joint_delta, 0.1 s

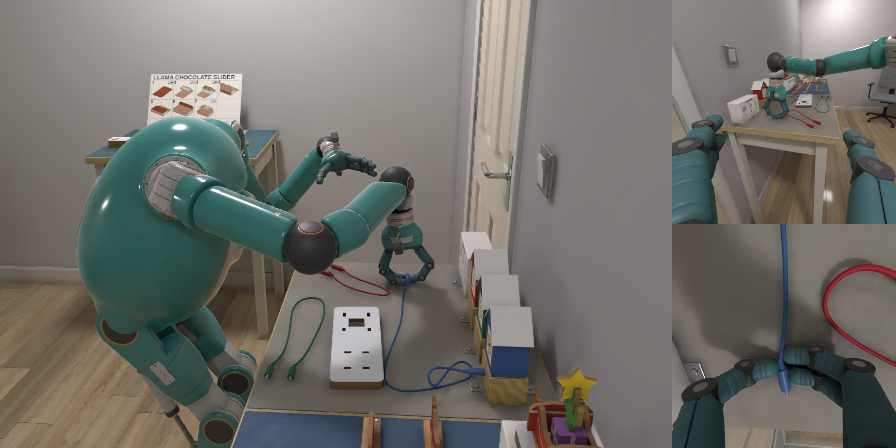R joints 89 57 -54 101 -104 96 68, 542 -168 1, 12 -2 -99, -99 12 -12, 7, tips 0 -14 130, 12 7 131, -12 12 131. L joints 30 28 31 126 -71 84 -137, 403 185 147, 25 -97 -7, -96 -24 -13, 126, tips 0 75 145, 12 -74 147, -12 -74 147. Torso joints 399. Base. Camera 430 -1385 623, -3 93 -37, 100 3 -2

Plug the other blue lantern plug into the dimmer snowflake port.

R500500500500500500500498t500500500i500494500m500501500
